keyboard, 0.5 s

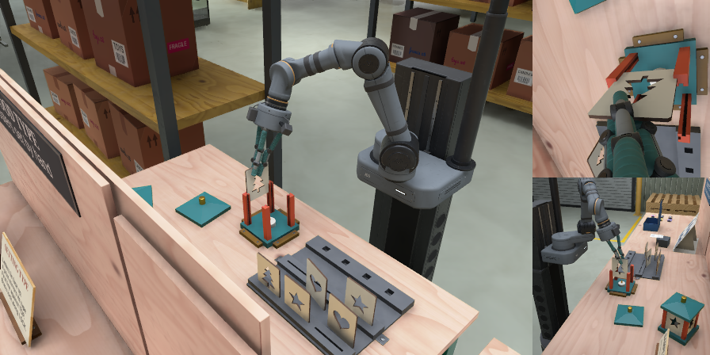R -49 717 1145, -31 91 -28, 27 37 89, 9. Base. Camera 914, -1 54 84, 100 3 0

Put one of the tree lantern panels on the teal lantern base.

> d1 f65 x9
